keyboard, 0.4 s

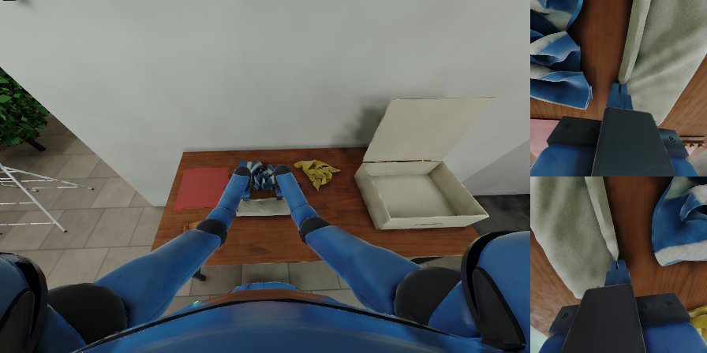R 78 853 489, 0 100 0, -4 0 100, 2. L -101 854 482, 0 100 0, 4 0 -100, 3. Base. Camera 874, 0 80 60, 100 0 0

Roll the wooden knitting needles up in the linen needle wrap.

R> f1 w4 x1 L> f1 w4 z3
